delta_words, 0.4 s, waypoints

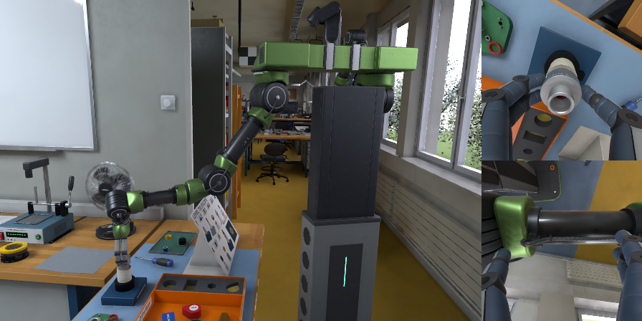R 539 -67 1495, 0 100 0, -18 0 98, 126, tips 0 -75 145, 12 74 147, -12 74 147. L -426 569 1099, 0 100 -2, -24 1 97, 42, tips 0 30 146, 12 -28 146, -12 -29 146. Base. Camera 1558, 0 18 98, 100 -1 0

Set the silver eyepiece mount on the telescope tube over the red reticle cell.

R left 1 tipaway 0t500501500 L right 1 up 2 away 1 tipaway 1 cw 34 tipright 1 open 1t500501500i500499500m500499500 B500500500
